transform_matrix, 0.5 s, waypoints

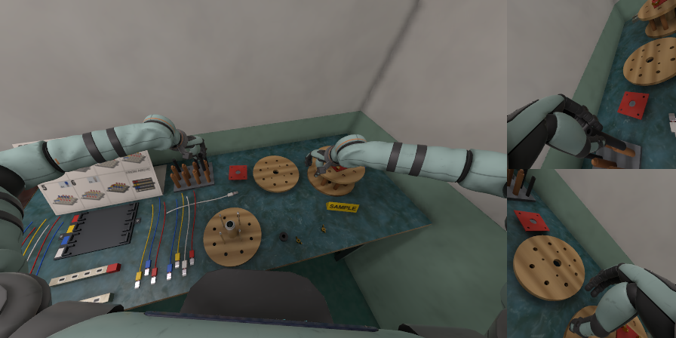R 509 -199 172, 0 0 -100, 94 34 0, 42, tips 13 12 105, 20 66 105, 6 67 106. L 508 224 215, 1 1 -100, -93 36 -1, 6, tips 13 -30 104, 20 -48 105, 5 -49 105. Base. Head 3 49. Camera 80 4 664, 65 3 -76, 5 -100 0
right matrix: -0.337 0.942 -0.001 0.509 0.942 0.337 -0.002 -0.199 -0.001 -0.002 -1.000 0.172; gripper: 0.042; thumb: 0.013 0.012 0.105; index: 0.020 0.066 0.105; middle: 0.006 0.067 0.106
left matrix: -0.360 -0.933 0.008 0.508 -0.933 0.360 0.006 0.224 -0.009 -0.006 -1.000 0.215; gripper: 0.006; thumb: 0.013 -0.030 0.104; index: 0.020 -0.048 0.105; middle: 0.005 -0.049 0.105
base: 0.000 0.000 0.000
head: 0.052 0.848

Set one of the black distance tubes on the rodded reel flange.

right matrix: -0.337 0.942 -0.002 0.509 0.942 0.337 -0.003 -0.199 -0.002 -0.002 -1.000 0.172; gripper: 0.043; thumb: 0.013 0.011 0.105; index: 0.020 0.067 0.105
left matrix: -0.875 -0.483 0.006 0.421 -0.483 0.875 -0.004 0.142 -0.003 -0.006 -1.000 0.230; gripper: 0.000; thumb: 0.013 -0.039 0.101; index: 0.019 -0.043 0.103; middle: 0.005 -0.045 0.104
